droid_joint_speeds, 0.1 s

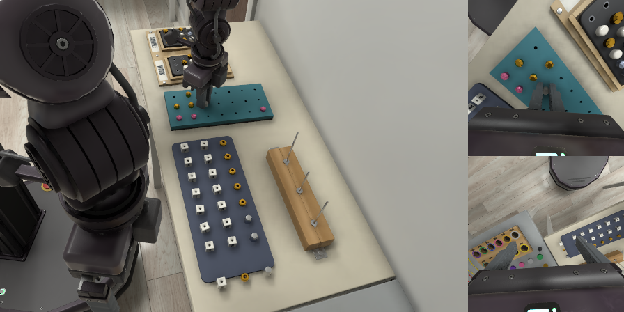R joints -19 126 25 119 -73 30 138, 405 -326 258, 0 0 -100, 0 100 0, 110. L joints 91 37 -113 102 -68 -4 128, 448 157 28, 0 0 -100, 44 90 0, 11. Torso joints 727. Base. Camera 496 -490 693, 4 60 -80, 99 8 12

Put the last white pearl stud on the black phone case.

[0.01, -0.01, 0.00, 0.01, -0.01, 0.00, 0.00, 0.00, 0.14, 0.12, 0.09, 0.17, -0.16, 0.08, 0.05, 1.00, 0.000, 0.000, 0.000, 0.00]
